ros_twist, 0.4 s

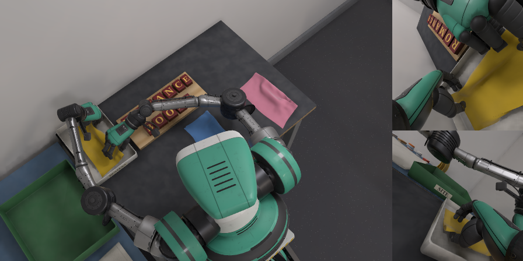R 563 183 39, -2 44 -90, 0 90 44, 32, tips 15 23 124, 24 71 125, 6 70 125, -10 41 66, -21 39 59. L 736 192 40, 30 27 -91, 0 96 29, 33, tips 15 -23 124, 24 -71 125, 7 -71 125, -10 -40 66, -22 -39 59. Base. Camera -156 285 1520, 36 -25 -90, -62 -78 -4

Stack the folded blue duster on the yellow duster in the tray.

right_twist: {linear: {x: -0.002, y: -0.039, z: 0.043}, angular: {x: -0.10, y: -0.02, z: 0.00}}
right_gripper: {position: 0.032}
right_thumb: {thumb_x: 0.000, thumb_y: 0.000, thumb_z: 0.000}
right_index: {index_x: 0.000, index_y: 0.000, index_z: 0.000}
right_middle: {middle_x: 0.000, middle_y: 0.000, middle_z: 0.000}
right_ring: {ring_x: 0.000, ring_y: 0.000, ring_z: 0.000}
right_little: {little_x: 0.000, little_y: 0.000, little_z: 0.000}
left_twist: {linear: {x: 0.000, y: -0.029, z: 0.041}, angular: {x: -0.05, y: 0.00, z: 0.00}}
left_gripper: {position: 0.033}
left_thumb: {thumb_x: 0.000, thumb_y: 0.000, thumb_z: 0.000}
left_index: {index_x: 0.000, index_y: 0.000, index_z: 0.000}
left_middle: {middle_x: 0.000, middle_y: 0.000, middle_z: 0.000}
left_ring: {ring_x: 0.000, ring_y: 0.000, ring_z: 0.000}
left_little: {little_x: 0.000, little_y: 0.000, little_z: 0.000}
cmd_vel: {linear: {x: 0.000, y: 0.000}, angular: {z: 0.000}}
